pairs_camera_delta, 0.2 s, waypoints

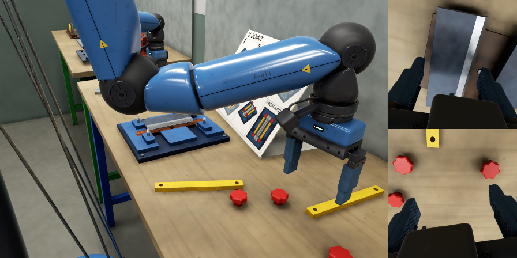R 211 88 540, -1 89 45, 59 37 -72, 94. L -155 -217 1325, -1 89 46, 53 39 -75, 72. Base. Camera 1303, 1 -89 -45

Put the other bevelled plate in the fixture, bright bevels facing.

R: position x=+0 y=+0 z=+0 | L: position x=-2 y=+12 z=+4 rotation rx=+0.1 ry=+0.0 rz=+0.0 | base forward=+0 left=+0 turn_left=+0.0
